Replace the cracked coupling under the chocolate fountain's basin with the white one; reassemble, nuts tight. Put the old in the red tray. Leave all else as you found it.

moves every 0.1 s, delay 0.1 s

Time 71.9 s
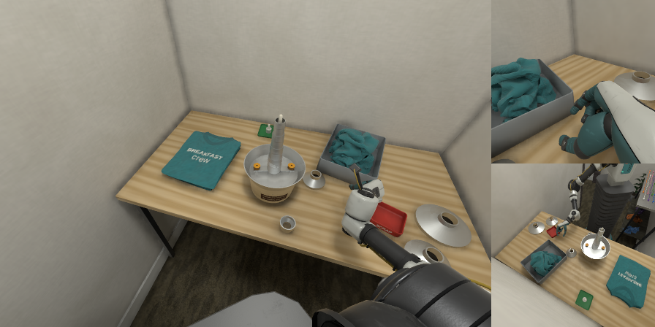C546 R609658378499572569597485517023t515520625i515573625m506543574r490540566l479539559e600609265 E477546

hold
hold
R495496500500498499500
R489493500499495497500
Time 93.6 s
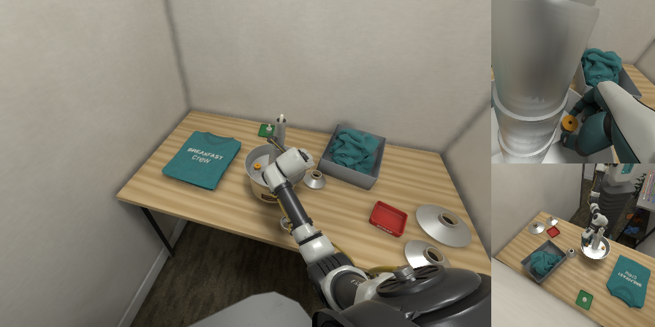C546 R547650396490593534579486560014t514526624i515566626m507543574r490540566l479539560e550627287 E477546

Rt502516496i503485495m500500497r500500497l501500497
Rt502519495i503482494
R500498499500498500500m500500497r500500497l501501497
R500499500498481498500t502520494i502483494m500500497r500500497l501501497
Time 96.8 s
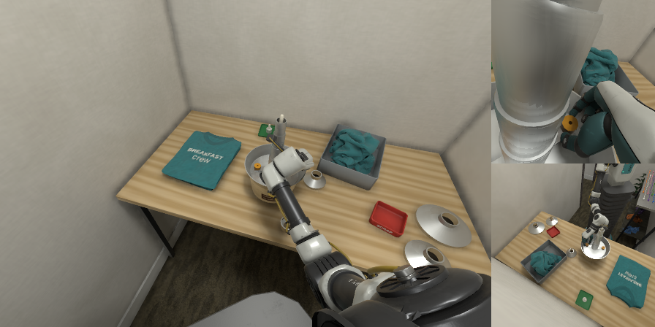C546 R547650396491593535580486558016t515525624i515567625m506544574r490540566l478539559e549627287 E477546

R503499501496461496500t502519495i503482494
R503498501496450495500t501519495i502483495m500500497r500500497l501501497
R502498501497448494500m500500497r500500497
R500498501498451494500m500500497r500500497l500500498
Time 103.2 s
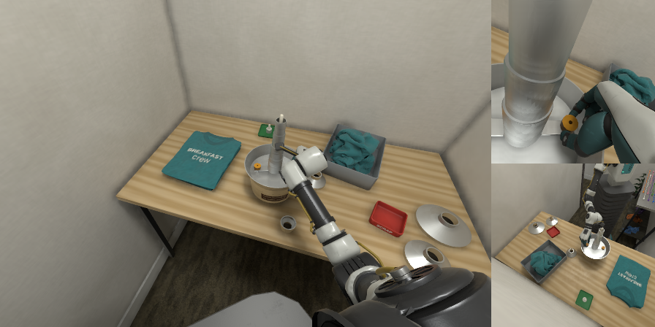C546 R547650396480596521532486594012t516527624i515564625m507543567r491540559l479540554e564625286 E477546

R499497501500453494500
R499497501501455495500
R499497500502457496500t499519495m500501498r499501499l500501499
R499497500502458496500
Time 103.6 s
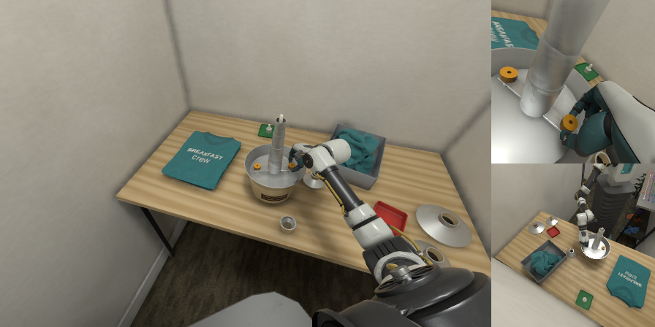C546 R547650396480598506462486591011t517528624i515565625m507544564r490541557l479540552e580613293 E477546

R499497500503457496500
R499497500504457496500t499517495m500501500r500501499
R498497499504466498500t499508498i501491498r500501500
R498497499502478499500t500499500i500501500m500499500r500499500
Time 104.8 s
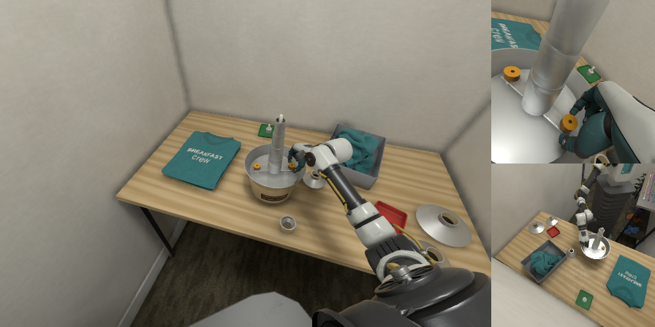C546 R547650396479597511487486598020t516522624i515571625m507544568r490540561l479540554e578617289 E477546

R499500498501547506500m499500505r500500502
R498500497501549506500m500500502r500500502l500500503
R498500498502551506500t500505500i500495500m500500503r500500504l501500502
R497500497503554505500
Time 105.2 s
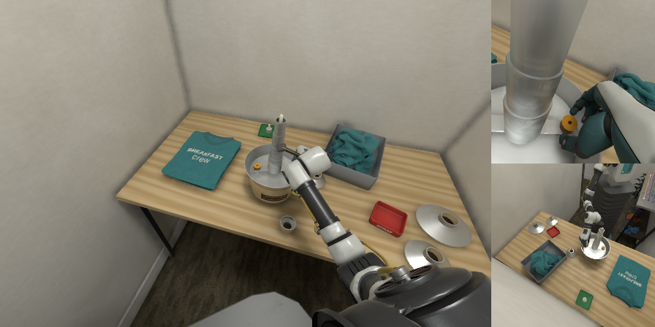C546 R547650396481595524543486589020t515522624i515571625m506543572r490540563l478539558e566624285 E477546

R497499498503544503500t500505500i500495500
R497499499502524501500t500502499i500498499r500501501
R500500500499497499500t501508498i501493498m500500498r500501499l500500499
R502500501496470497500t502515496i502486496m500500497r500500497l500500497
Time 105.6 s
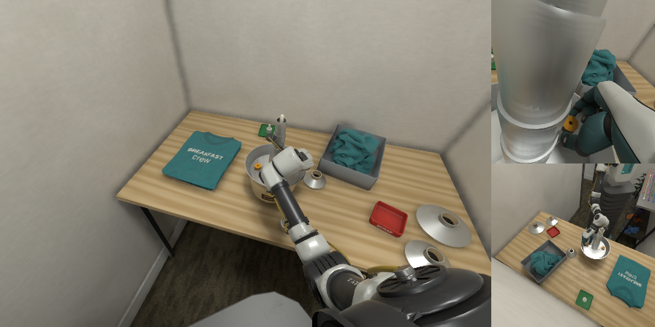C546 R548650396490594534578486561014t515526624i516566625m506543574r490540566l479539559e549627287 E477546

R503498501496453495500t502518495i502482495r500500497
R502498501497448495500t501519495i502484495m500500497r500500497
R500498501498449494500t500520494i502484495m500500497r500500497l501501498
R499498501499451494500t499520494m500500497r500500497l501501498
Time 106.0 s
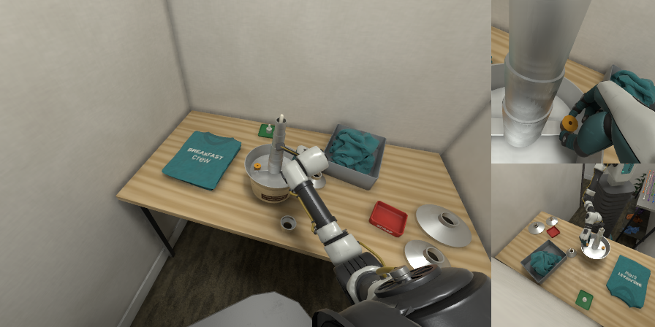C546 R547650397480596521531486594012t517527624i516564625m506543571r490540562l479539556e564625286 E477546

R499498500500453494500m500500497r500500497l501501498
R499498500501455495500m500500497r500500497l500500498
R500498500501456495500
R500498500502457495500i503483494m500500497r500501498l500500498
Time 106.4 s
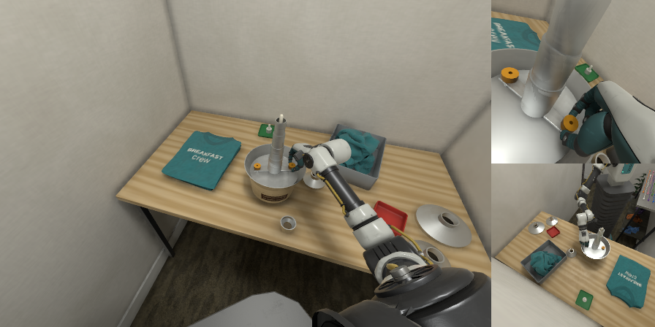C546 R547650396479598507468486594012t516528624i515565625m506544567r491540559l479540553e579615291 E477546

R500498500503457496500
R499498500504457497500t499516496i503484495m500500498
R499497500503467498500t499507498i500492498m500501500
R499497499502480499500t500499500i499500500m500500502r500499501l500500501
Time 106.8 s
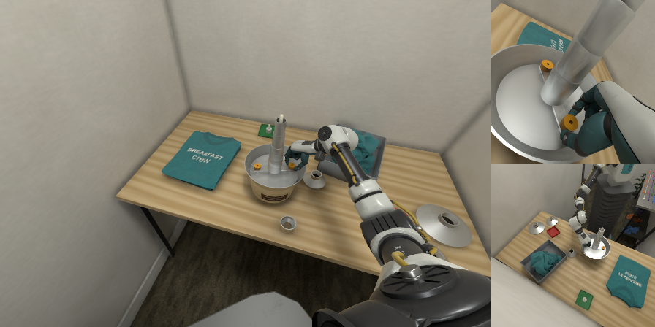C546 R547650396483599500419486557012t516528624i517565625m506544564r491541558l479540552e577606305 E477546

R500498499500502500500t500497500i499502500m500500502
R501499498498525502500t500496500i500504500
R501499497496538503500
R499498496497542504500t500499500
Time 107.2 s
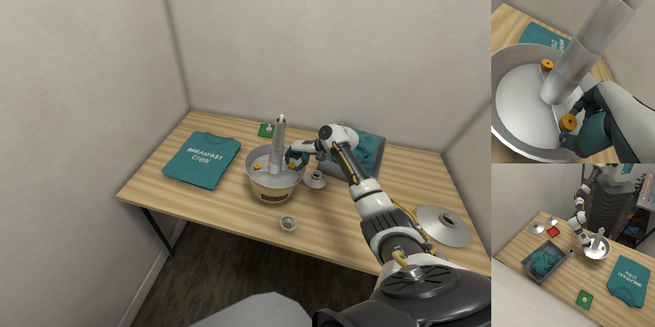C546 R548650396482598501429487569017t517524624i516568625m506544566r491540559l479540553e578607302 E477546

R498497498498542505500
R498498498498543506500t499500500i500501500m500500503r500500502l500500502
R498499498499544506500t499499500m500500505l501498503
R498500498500545505500m500500506r499501504
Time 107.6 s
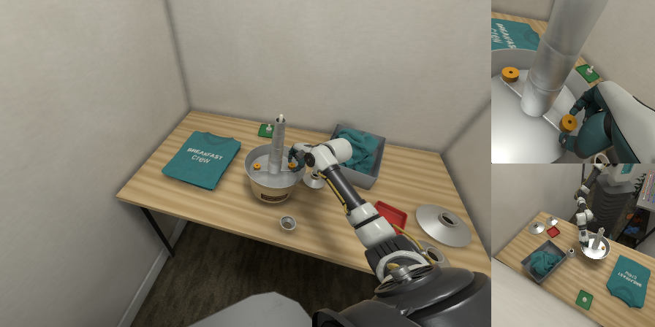C546 R547650396478597510481486597018t516524624i516570625m506544568r491540560l479540554e580615291 E477546

R499500497500546505500t499499500m500500505r499500504l501498503
R499500497501549506500t499500500m500500504r500500504l500500504
R498500498502552506500t499504500i499496500r500500504
R497500498503554505500
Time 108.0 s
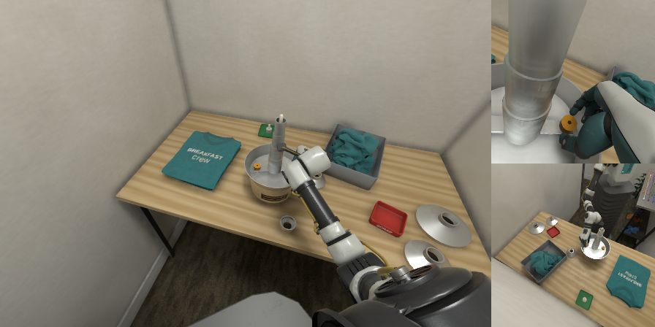C546 R547650396481595525545486588019t515523624i516571625m506543574r490540564l479538558e566624285 E477546

R496499498503542503500i500495500
R497499498502523501500t500501500i500498500
R500500500499494499500t501507498i501493498m500500498r500500498l500501499
R502500501496467497500t502514497i502486496m500500497r500500497l500500497
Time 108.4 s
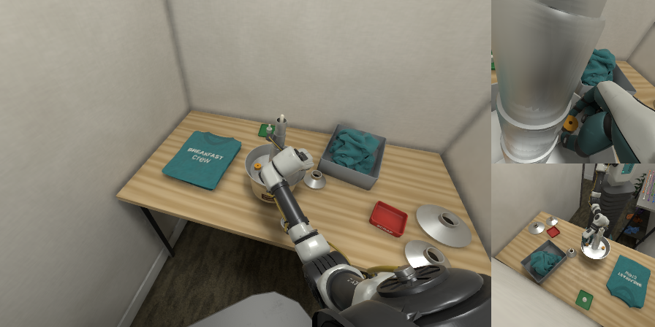C546 R548650396490594534577486562014t514526624i515566625m506543574r490540566l479539559e550627287 E477546

R503499501496452495500t502518495i503483494m500500497l501500497
R502498501497448494500m500500497r500500497l501501497
R500498501498449494500t499520494i502484495m500500497r500500497l501501497
R499497501499452494500m500500497
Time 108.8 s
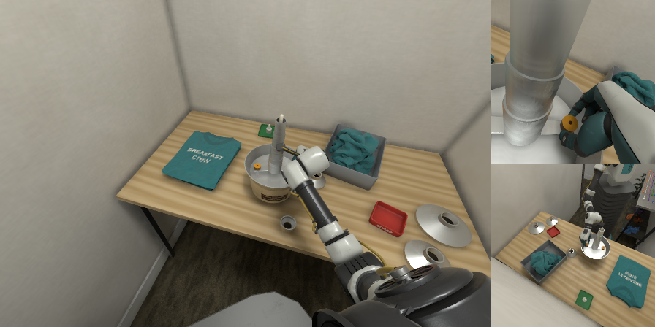C546 R547650396480596520529486595012t517527624i516563624m506543570r490540562l479540556e565624286 E477546

R499497500500453494500m500500497r500500497l500500498
R499498500501455495500m500500497l500500498
R500498501502456495500
R500498501502457496500t498518495i503482494m500500497r500501497l500501498
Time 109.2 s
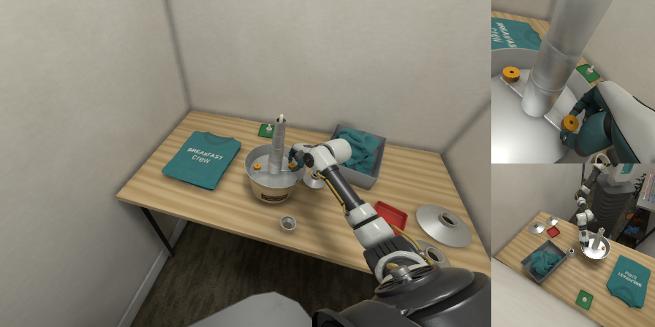C546 R547650396479598507466486593011t517528624i515565625m507544567r490540559l479540553e579615291 E477546

R500498500503457496500
R500498500504458497500t498515496i503485495
R499497500504467498500t499506498i501493498m500500501r500500501
R499497499502481499500t500499500i500501500l500499501
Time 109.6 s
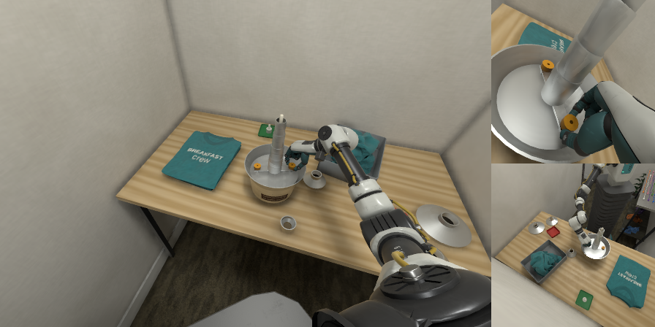C546 R547650396483599500421486560011t517528624i516565625m507544564r490541557l479541552e578607303 E477546

R500498499499505500500t500497500i499503500
R501498498497527502500t500496500i500503500r500499501
R500499497497539503500t499497500
R499498497497542504500t500499500i500501500
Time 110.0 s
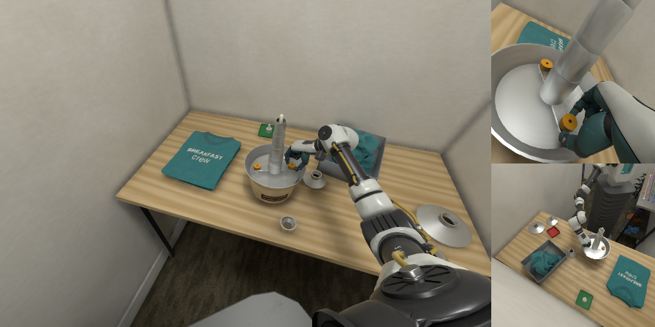C546 R548650396482598502436487576017t517524624i515569625m507544566r491540559l478540553e580609299 E477546

R498498497498542505500
R498498498499543506500t499500500i500501500m500500502r500500502l501500502
R498499498499544506500t499499500i500502500m500500505l500500502
R499499498499545506500t498499500m500500506
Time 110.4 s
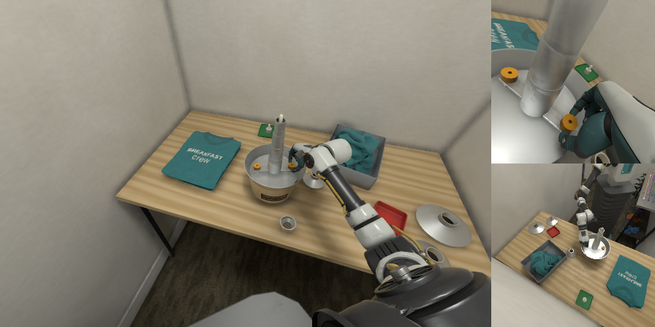C546 R547650396478597510482486597018t517524624i515569625m507544567r491540560l479540554e580615291 E477546

R499500497500547505500m500500505r500500502l500500502
R499500497501548505500t499501500i500499500m500500504r499500506l501499505
R497500498503551505500t499504500i500496500
R497500498504554505500
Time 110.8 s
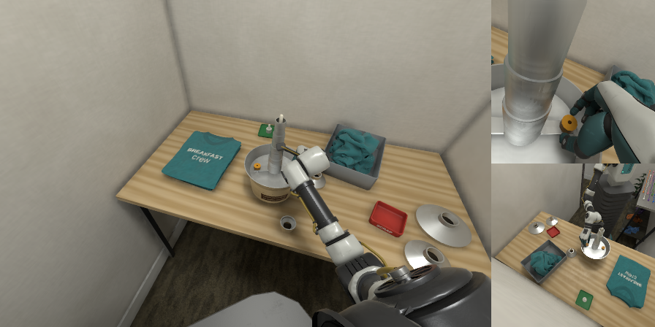C546 R547649396481595525546486588018t516524624i515570625m507543573r490540564l479539558e565624285 E477546

R496500498503541503500t500504500i500496500l500500501
R497499499501521501500t501499500i500498500
Rt501504499i500496499r500500499
Rt501512497i501488497m500500497r500500497l500500498
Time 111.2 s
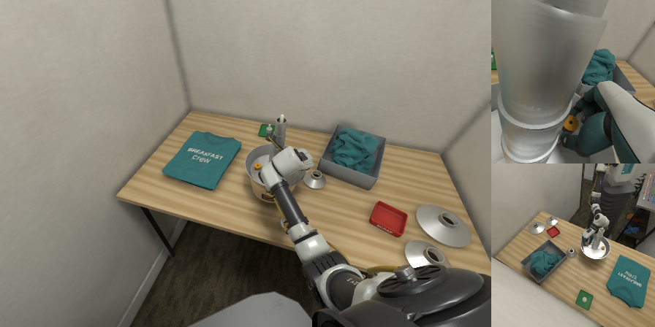C546 R548650396492593535581486557015t515525624i515567625m507543574r490540566l479539560e548627287 E477546

Rt502520494i503482494l501500497
R500499499499494499500t502519495i503484495m500500497r500500497
R501499500498475498500t502520495i503484495m500500497r500500497l501501497
R502498501497456496500t501519495m500500497r500500497
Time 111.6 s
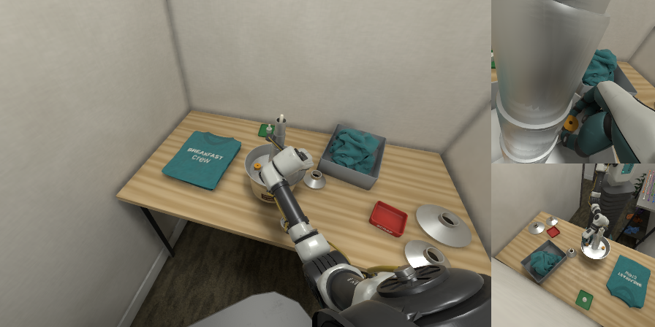C546 R547650396490594533577486562012t515527624i516564625m507543571r490540563l479539557e548627288 E477546

R502498501497448495500m500500497r500500497l500500498
R501498501497448494500m500500497r500501497l500500498
R500498501499451494500
R499498501500452494500m500500497r500501497l500501498
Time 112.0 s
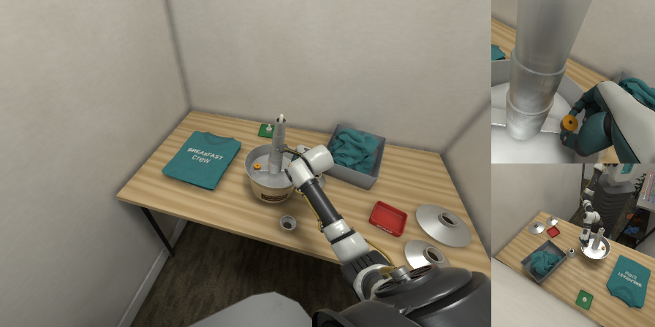C546 R547650396479596517519486597012t516528624i516565625m507543567r490540559l479540554e568623286 E477546

R499498501501454495500
R499498501501456495500
R499499500502457495500i502483494m500501498r500501499l500501499
R499499500503458496500
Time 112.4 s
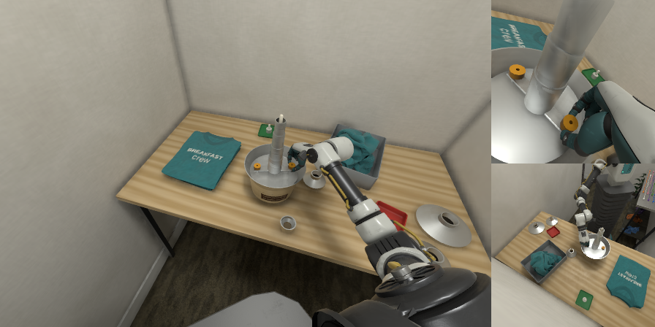C546 R547650396480598505458487590011t516528624i516565625m507543564r490541557l478540552e580613293 E477546

R499498500504457497500
R499498500504463497500t500510497i501490497
R499498499503475499500t500501500i501499500m500499501
R500498499500496500500t499498500i500502500r500499500
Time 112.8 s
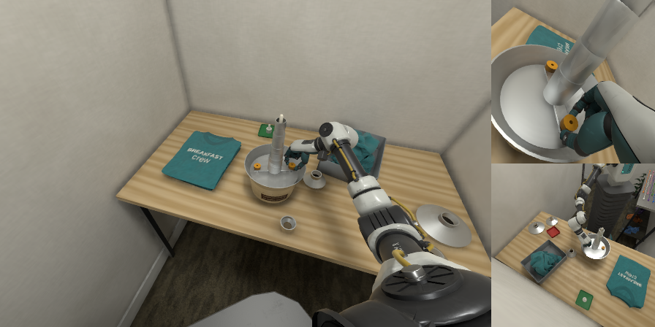C546 R547650396483599500416486553013t517527624i515566625m507544563r490541557l478541552e576605306 E477546

R501499498498519501500t499497500i501504500
R501499498496536502500t499497500
R500499497497542504500
R498497497498542505500
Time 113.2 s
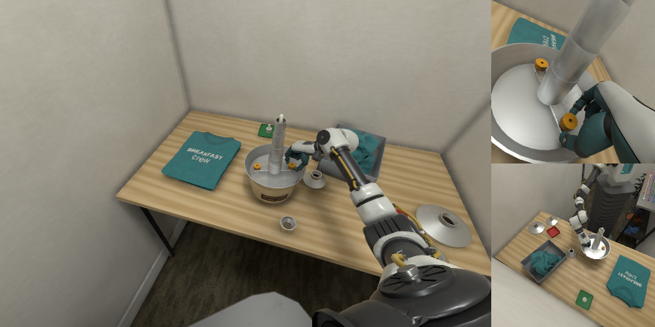C546 R547650396482598502437487577017t516524624i516569625m507543564r490541557l478541552e580608300 E477546

R498498497498542505500t499499500i499500500m500500504r500500503l501499503
R498498498499543505500t499499500i499501500m500500506r500499504l500499503
R498500498500545506500m499500506r500500507
R498500498501546506500m499500506r500500505l500499505
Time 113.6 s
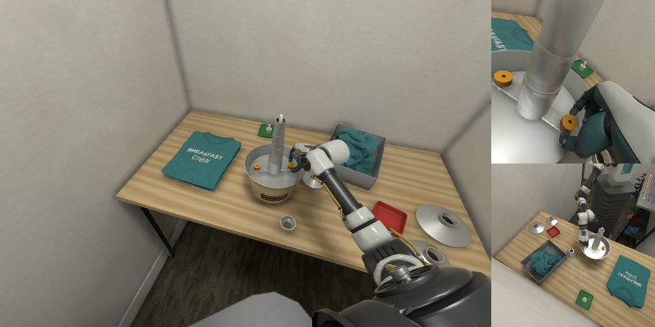C546 R547649396479597512491486599018t515523624i515570625m507543568r490540560l478540554e578616289 E477546

R499500498501548506500t500499500m500500505
R498499498502550505500t500505500i500497500r500500503l501499504
R497500497503553505500
R496500497503548504500
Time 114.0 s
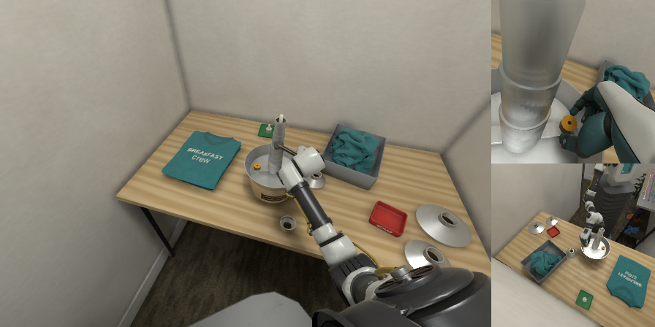C546 R547649396483595528556486582017t515524624i515569625m507543574r490540565l479539559e562626285 E477546

R497499498502529502500t500499500i500497501
R499500500499503500500
R502500501497474497500i500496500
R503499501496455495500t501509498i501494498r500500499
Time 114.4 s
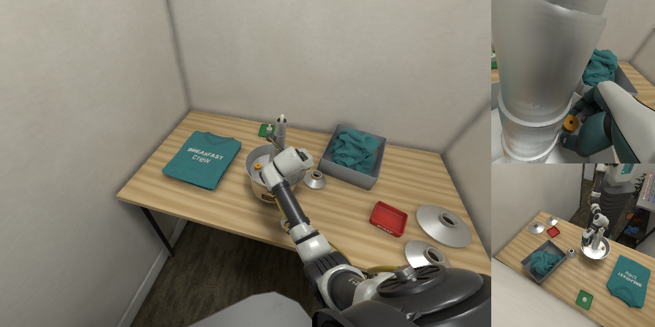C546 R548650396489594533576486564016t515525624i515567626m507543574r490540566l479539559e549627287 E477546

R502498500496449495500t501517496i501487496m500500497r500500497l500500498
R500497500497449495500t501523494i502483494l501500497
R499497501499451494500m500500497r500500497
R499497501500452494500i503482494m500500497r500500497l501501497
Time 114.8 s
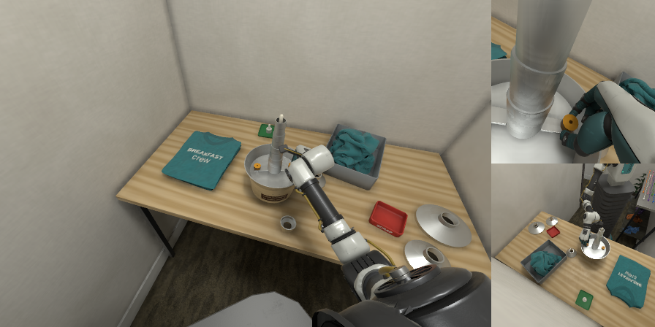C546 R547650396479597515510486599011t516528624i515564625m507543571r490540563l479539557e573621287 E477546

R499497501501454495500m500500497r500500497
R499497500502456495500m500500497r500500497l500500498
R499497500502457496500t499519494m500500497r500500497l500500498
R499497500503457496500
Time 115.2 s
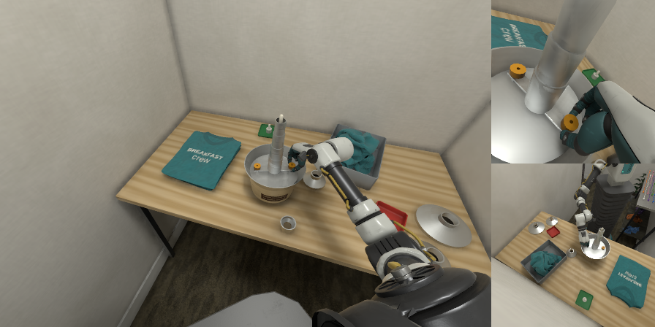C546 R547650396480598505457486589011t516528624i515565625m507543568r490540560l479540554e580613292 E477546

R499497500504457496500i503482494m500500497r500501497l500501498
R499496500504464497500t500510498i502491498m500500499r500500499l500500499
R499496499502476499500t500499500i500499500m500500501r500500501l500500501
R500497499500497501500t500498500i500502500
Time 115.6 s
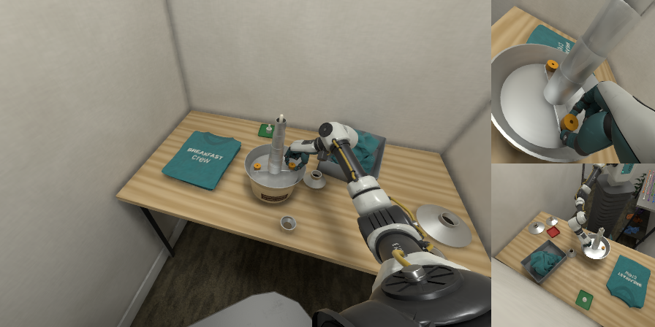C546 R547650396484599499416487553012t517527624i515566625m507543566r491540558l479540553e576605306 E477546

R500498498498521502500t500496500i500504500
R501498497497537503500t499497500i500504500m500500501
R500498496497542504500
R498498497497542505500t499498500m500500503r500500502l500500502
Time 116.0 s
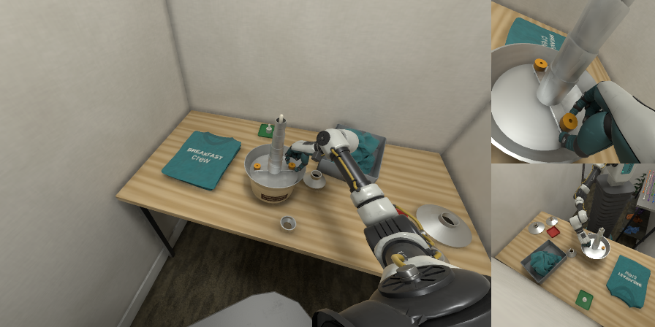C546 R548650396481598503444487582018t516524624i515570625m507543567r491540559l479540554e581610296 E477546

R497498498498542505500i500501500m499500505
R498499499499544505500t499499500m499500505
R499500498500545506500m500500502r500500502l500500502
R499500498500546506500m500500502
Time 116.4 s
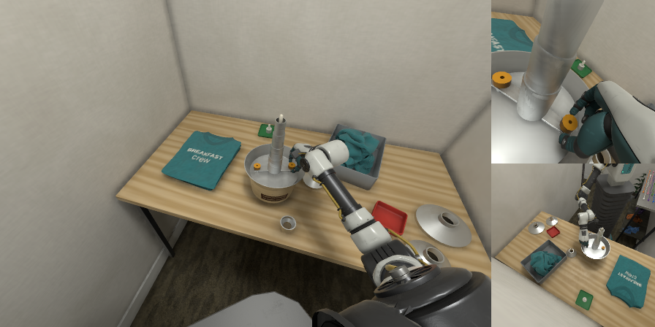C546 R547650396478597512493486599020t516522624i515571625m506543572r491540561l478540556e578617289 E477546

R499499497501548506500r500500502l500500502
R498499498502551505500t500506500i500495500m500500502r499500504l501499503
R497501497503553505500
R496500498503545504500i500495500
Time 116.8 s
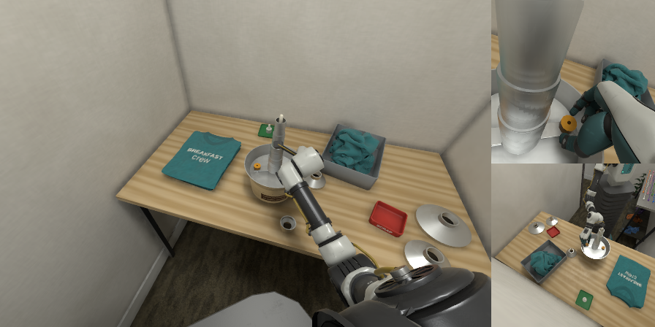C546 R547649396484595528558486581017t515524625i515569626m506543574r490540565l479539559e561626285 E477546

R497500498502527502500t500503499i500498499r500501500
R499499500499500499500t501508498i501493498m500501498r500501498l500500498
R501499501496472497500t502516495i502486495m500500497r500500497
R502498501496454495500t503519494i503482494m500500497r500500497l501500497
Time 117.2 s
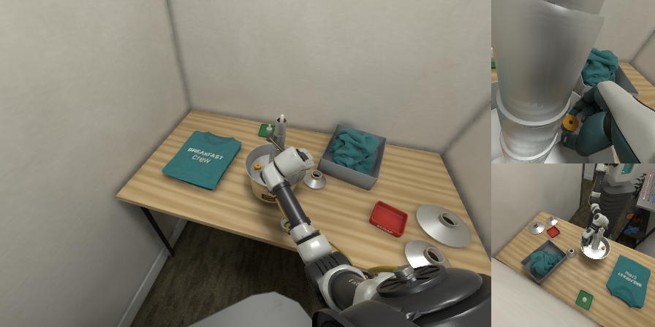C546 R548650396489594533575486565013t514527624i516566625m507544573r490540565l479539559e549627287 E477546

R502497501497449495500i502484495m500500497r500500497
R501496502498449494500t500519494i502484495m500500497r500500497l501501497
R499496502499451494500m500500497r500500497
R499496501500453494500m500500497r500500497l500500498
